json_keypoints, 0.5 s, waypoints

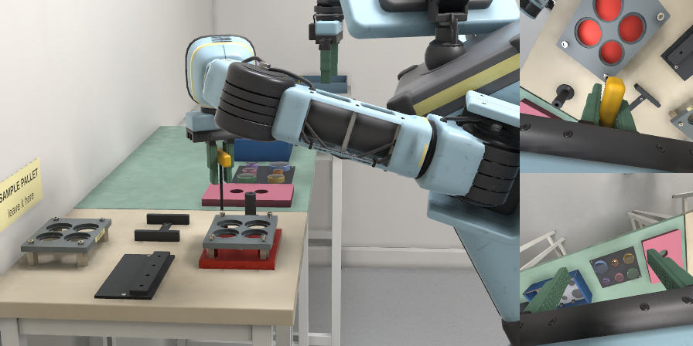R 375 -398 247, 0 0 -100, 0 100 0, 110. L 512 42 121, 0 0 -100, 83 56 0, 15. Base. Camera 127 1398 511, 22 -94 -26, -98 -22 -2
{"right": {"points": [375.1, -398.1, 366.6, 375.1, -463.1, 246.6, 375.1, -333.1, 246.5]}, "left": {"points": [511.8, 42.4, 241.5, 526.1, 51.8, 121.4, 496.9, 32.3, 121.5]}, "base": [0.0, 0.0, 0.000]}

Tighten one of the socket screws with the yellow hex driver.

{"right": {"points": [374.9, -398.2, 366.9, 374.9, -463.2, 246.9, 374.9, -333.2, 246.9]}, "left": {"points": [511.9, 42.2, 243.2, 510.1, 51.1, 123.1, 513.5, 31.0, 123.3]}}
